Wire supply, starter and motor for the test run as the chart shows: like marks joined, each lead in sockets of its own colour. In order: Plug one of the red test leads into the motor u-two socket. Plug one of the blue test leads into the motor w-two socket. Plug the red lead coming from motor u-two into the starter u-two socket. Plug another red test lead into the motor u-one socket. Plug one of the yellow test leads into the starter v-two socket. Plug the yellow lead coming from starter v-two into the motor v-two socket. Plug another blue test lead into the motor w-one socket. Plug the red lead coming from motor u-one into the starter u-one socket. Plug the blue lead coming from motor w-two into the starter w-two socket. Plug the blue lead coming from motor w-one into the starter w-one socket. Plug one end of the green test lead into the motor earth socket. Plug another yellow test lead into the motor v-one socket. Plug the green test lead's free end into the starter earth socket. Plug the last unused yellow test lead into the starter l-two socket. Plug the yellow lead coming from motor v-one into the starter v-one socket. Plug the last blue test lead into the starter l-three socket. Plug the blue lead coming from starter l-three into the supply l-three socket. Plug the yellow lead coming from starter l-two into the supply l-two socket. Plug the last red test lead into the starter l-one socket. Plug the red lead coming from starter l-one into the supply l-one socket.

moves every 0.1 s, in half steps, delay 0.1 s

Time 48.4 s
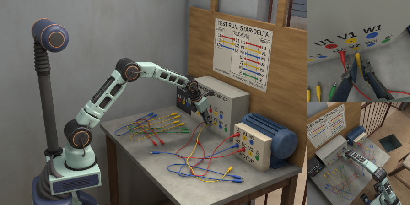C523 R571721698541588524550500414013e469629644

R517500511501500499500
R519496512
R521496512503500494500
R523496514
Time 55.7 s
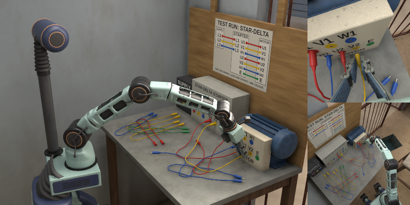C523 R599722618543587523548500412013e484639607

R516498507
R516500510501500499500
R519498512
R520498514501500496500
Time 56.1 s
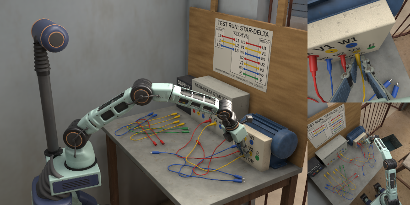C523 R601721619542588523548500412013e486642608

R520496517503500494500
R519496515
hold
R504498504500500497500
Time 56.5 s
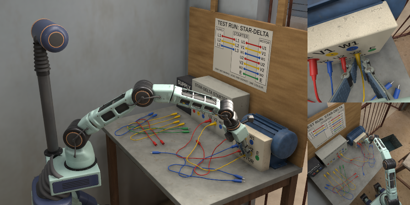C523 R602721619543587524548500412012e487643608

R496500499500500500500
R494500497
hold
hold
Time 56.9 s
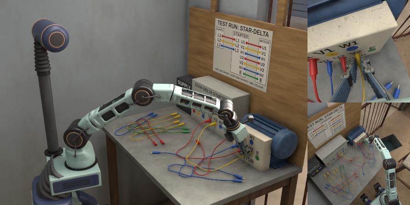C523 R602721619543587523548500412013e486642608

R497500500499500501517
R500498500
R493486496
R484470487500502500500
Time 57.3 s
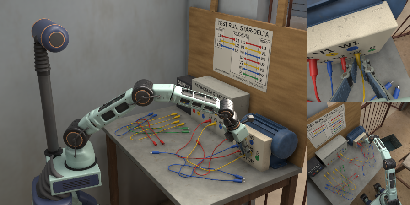C523 R602721619543587523548500412013e486643608

R470454474500520503500
R464454462499538504500
R464476454499552504500
R464494443499560504500
